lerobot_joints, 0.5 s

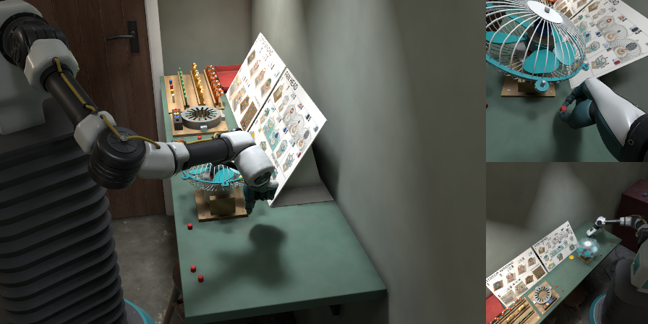R joints -10 64 91 94 -53 -39, 380 -471 75, -8 13 -99, 87 50 0, 1, tips 15 35 124, 16 58 126, 7 45 64, -10 42 56, -22 42 51. Torso joints 439. Base. Camera -350 -1303 848, 56 66 -50, 76 -65 -1
{"j1.pos": -10.2, "j2.pos": 64.3, "j3.pos": 90.6, "j4.pos": 94.2, "j5.pos": -53.1, "j6.pos": -39.0, "grip.pos": 2, "thumb_x.pos": 15.5, "thumb_y.pos": 34.9, "thumb_z.pos": 124.3, "index_x.pos": 16.2, "index_y.pos": 58.2, "index_z.pos": 125.5, "middle_x.pos": 6.7, "middle_y.pos": 44.6, "middle_z.pos": 63.6, "ring_x.pos": -10.2, "ring_y.pos": 41.6, "ring_z.pos": 56.3, "little_x.pos": -21.8, "little_y.pos": 41.6, "little_z.pos": 51.2, "t1.pos": 438.7, "forward.pos": 0.0, "left.pos": 0.0, "turn_left.pos": 0.0}

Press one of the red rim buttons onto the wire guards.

{"j1.pos": 4.0, "j2.pos": 64.4, "j3.pos": 95.7, "j4.pos": 88.1, "j5.pos": -66.0, "j6.pos": -25.7, "grip.pos": 0, "thumb_x.pos": 16.6, "thumb_y.pos": 46.5, "thumb_z.pos": 120.8, "index_x.pos": 17.3, "index_y.pos": 46.3, "index_z.pos": 121.5, "middle_x.pos": 6.7, "middle_y.pos": 44.9, "middle_z.pos": 63.5, "ring_x.pos": -10.2, "ring_y.pos": 43.6, "ring_z.pos": 55.3, "little_x.pos": -21.3, "little_y.pos": 41.1, "little_z.pos": 51.6, "t1.pos": 438.7, "forward.pos": 0.1, "left.pos": -0.1, "turn_left.pos": 0.0}
